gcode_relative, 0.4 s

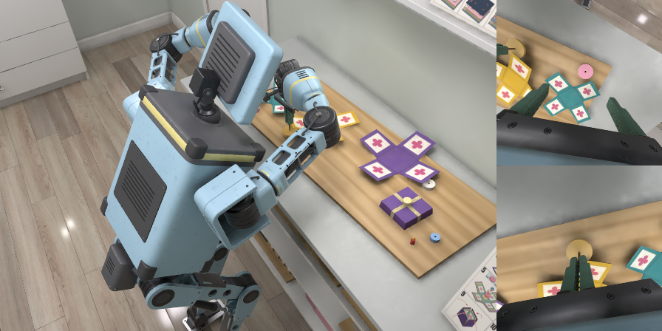R 492 105 102, 0 0 -100, -1 100 0, 4. L 478 329 194, 8 -9 -99, -16 98 -10, 104. Base. Camera -311 -1058 1267, 34 63 -70, 84 -54 -8

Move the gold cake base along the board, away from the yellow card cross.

T1 G91 G1 X-3.8 Y-54.0 Z35.7 A0.0 B0.0 C0.0 S4.9
T2 G91 G1 X6.9 Y-79.9 Z-49.1 A-16.2 B-6.8 C24.9 S99.4
